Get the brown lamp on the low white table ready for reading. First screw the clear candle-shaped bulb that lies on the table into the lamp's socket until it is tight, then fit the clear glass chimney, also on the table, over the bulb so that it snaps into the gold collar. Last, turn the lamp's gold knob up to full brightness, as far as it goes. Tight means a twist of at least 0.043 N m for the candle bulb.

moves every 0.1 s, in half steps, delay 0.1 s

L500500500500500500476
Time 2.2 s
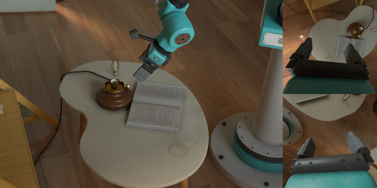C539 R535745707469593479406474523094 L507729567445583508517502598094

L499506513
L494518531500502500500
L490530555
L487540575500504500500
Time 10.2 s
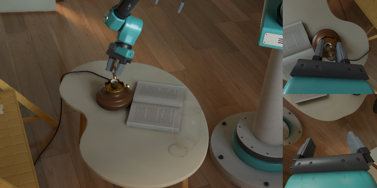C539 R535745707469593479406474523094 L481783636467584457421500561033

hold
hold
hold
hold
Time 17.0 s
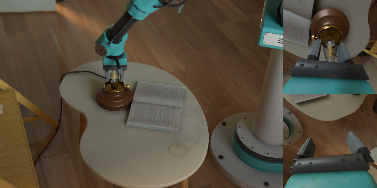C539 R535745707469593479406474523094 L483791638500600500403500474047

L500500500500396500500
L500500500500422500500
L500500500500456500500
L500500500500480500500
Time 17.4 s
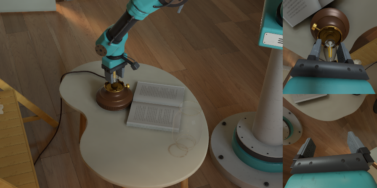C539 R535745707469593479406474523094 L482791638500600500435500424047

hold
hold
L500500500500500500485
hold
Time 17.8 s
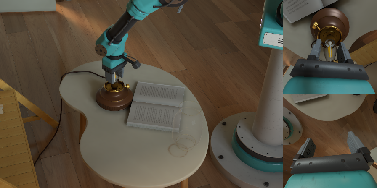C539 R535745707469593479406474523094 L483791638500600500436500423046

hold
hold
L501500501500502500500
L500500500500524500500
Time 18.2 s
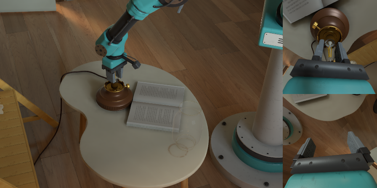C539 R535745707469593479406474523094 L482791638500600500436500423034

L500500500500552500500
L500500500500578500500
L500500500500594500500
L501500501500602500500
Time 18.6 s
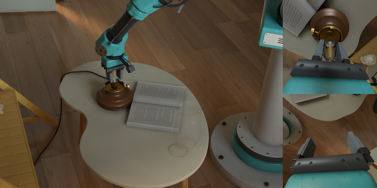C539 R535745707469593479406474523094 L482791638500600500405500468034

L501500501499604499500
L501500501499604499500
L500500500500606500500
L500500500500606500500
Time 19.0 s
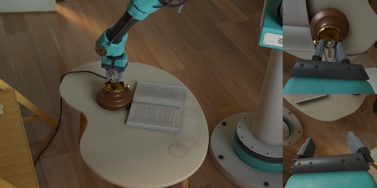C539 R535745707469593479406474523094 L482792638500600500411500546034

L500500500500602500500
L500500500500604500500
L500500500499606499500
L500500500499606499500
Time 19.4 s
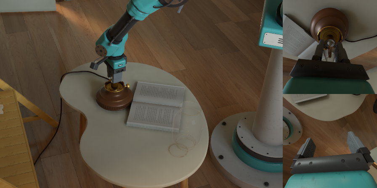C539 R535745707469593479406474523094 L482792638500600500480500598034

L500500500500604500500
L500500500500602500500
L500500500499604501500
L500500500499604501500
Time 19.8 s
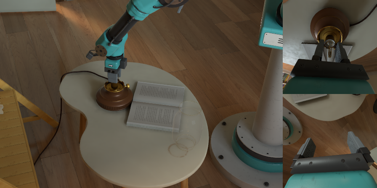C539 R535745707469593479406474523094 L482792638500600500547500588034

L500500500499604499500
L500500500499604499500
L500500500500604500500
L500500500500604500500
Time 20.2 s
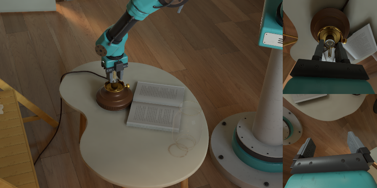C539 R535745707469593479406474523094 L482792638500600500596500528034

L500500500500604500500
L500500500499602499500
L500500500499606499500
L500500500500604500500
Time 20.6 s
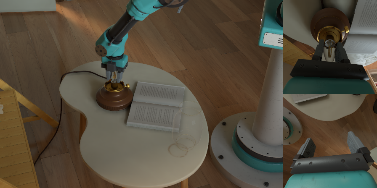C539 R535745707469593479406474523094 L483792638500600500587500450034

L500500500500602500500
L500500500499604499500
L500500500499606499500
L500500500500596500500
